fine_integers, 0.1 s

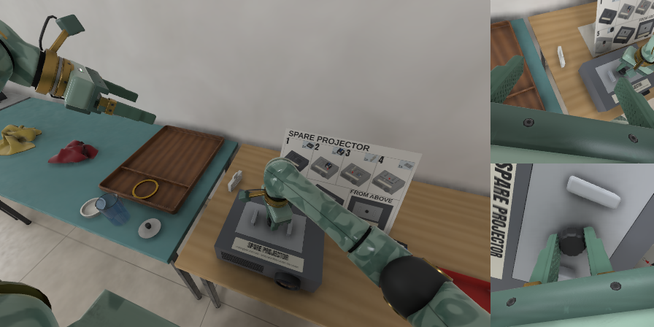R 446 56 118, 0 0 -100, 82 58 0, 29. L 418 377 458, 63 -41 -65, -54 -84 1, 110. Base. Camera 126 28 670, 67 24 -70, 34 -94 0
44616,5625,11830,-14466,-27881,-33,2901,41799,37653,45814,25505,-7438,11636,11000,0,0,0

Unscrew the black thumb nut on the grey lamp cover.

44554,5623,11886,-7704,-30508,68,30,41801,37630,45814,25507,-7440,11634,11000,-3,1,1
